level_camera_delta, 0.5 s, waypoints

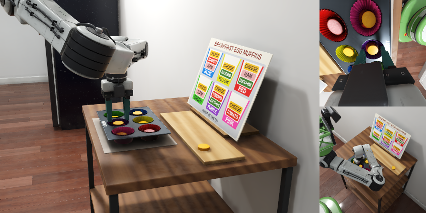R -136 387 1096, 0 100 0, -96 0 -29, 46. Base. Camera 442, 0 31 95, 100 0 0

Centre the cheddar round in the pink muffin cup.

R516489439500500500454 B500500500
